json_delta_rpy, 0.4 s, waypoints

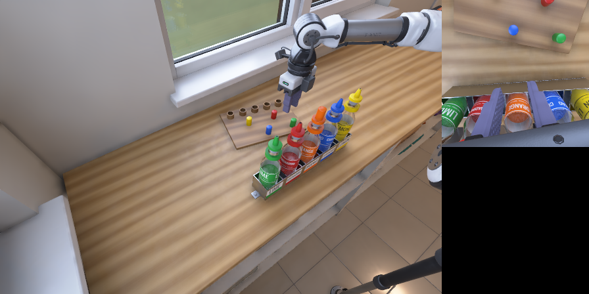R 649 -14 199, 0 1 -100, 25 -97 -1, 32. Base. Camera 248 426 661, 59 -28 -76, -47 -88 -4

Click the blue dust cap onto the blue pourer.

{"arm": {"position": {"x": 56.5, "y": 3.6, "z": -85.5}, "rotation": {"roll": 0.1, "pitch": -0.6, "yaw": 0.0}}, "base": {"forward": 0.1, "left": 0.4, "turn_left": 0.0}}
